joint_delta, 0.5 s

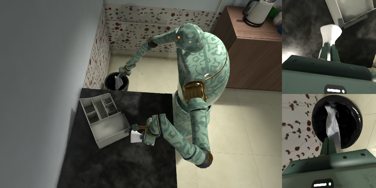R joints 70 28 -107 46 -145 18 -31, 638 -304 366, 49 4 -87, -87 -5 -49, 2. L joints -7 79 65 123 151 -140 71, 427 455 907, 27 -5 -96, -16 -99 0, 10. Torso joints 101. Camera 479 744 1795, -3 -52 -86, -100 -4 6

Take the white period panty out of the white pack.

R507404375324915408247523 L500500501501500500502495
